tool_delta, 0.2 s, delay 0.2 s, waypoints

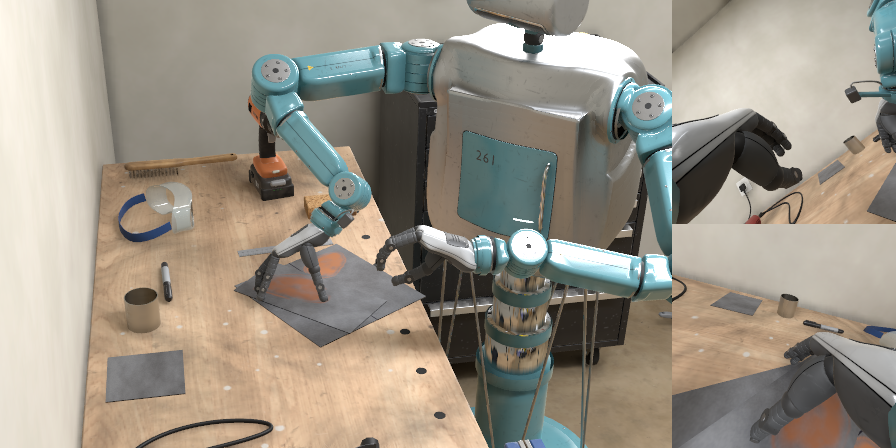R -86 998 1577, -2 90 -44, -99 2 10, 96, tips 15 -12 123, 21 106 124, 4 106 125. L 88 855 1428, -81 59 -2, 59 80 10, 30, tips 15 -24 125, 21 -69 125, 4 -69 126. Camera 1908, 0 47 88, 100 0 0

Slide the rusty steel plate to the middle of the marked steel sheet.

R512471515499500500500t500500500i500500500m500500500 L500500500500500500501t500500500i500500500m500500500
